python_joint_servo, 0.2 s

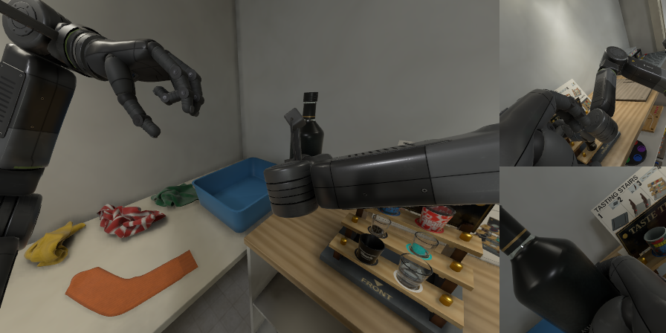R joints 139 9 -113 104 -127 90 12, 587 -2 272, 89 36 -28, 37 -93 -2, 58, tips 12 12 124, 19 84 125, 3 85 126, -13 89 121, -28 99 105. L joints 114 53 -46 86 143 -89 -2, 355 190 418, -21 -52 -83, -30 84 -45, 45, tips 15 -17 124, 24 -77 125, 6 -77 125, -10 -40 66, -22 -40 59. Torso joints 208. Base. Head 14 17. Camera 153 25 447, 88 24 -41, 25 -97 -3
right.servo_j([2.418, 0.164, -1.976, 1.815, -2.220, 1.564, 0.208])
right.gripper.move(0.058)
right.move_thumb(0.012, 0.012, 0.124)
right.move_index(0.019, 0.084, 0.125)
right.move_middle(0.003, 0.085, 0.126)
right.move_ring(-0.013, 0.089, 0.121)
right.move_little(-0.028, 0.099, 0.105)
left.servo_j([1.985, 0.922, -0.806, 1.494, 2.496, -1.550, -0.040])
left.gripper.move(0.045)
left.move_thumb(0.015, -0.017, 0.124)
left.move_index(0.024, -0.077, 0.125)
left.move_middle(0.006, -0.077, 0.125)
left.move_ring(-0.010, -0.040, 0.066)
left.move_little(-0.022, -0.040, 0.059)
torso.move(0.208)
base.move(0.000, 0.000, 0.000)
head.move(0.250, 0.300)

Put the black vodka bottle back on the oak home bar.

right.servo_j([2.334, 0.136, -2.048, 1.716, -2.295, 1.485, 0.220])
right.gripper.move(0.043)
right.move_thumb(0.018, 0.049, 0.116)
right.move_index(0.020, 0.061, 0.122)
right.move_middle(0.005, 0.070, 0.123)
right.move_ring(-0.013, 0.083, 0.121)
left.servo_j([1.981, 0.924, -0.806, 1.497, 2.496, -1.548, -0.041])
left.move_thumb(0.016, -0.017, 0.124)
left.move_little(-0.021, -0.040, 0.059)
base.move(0.000, 0.000, 0.001)
head.move(0.249, 0.301)
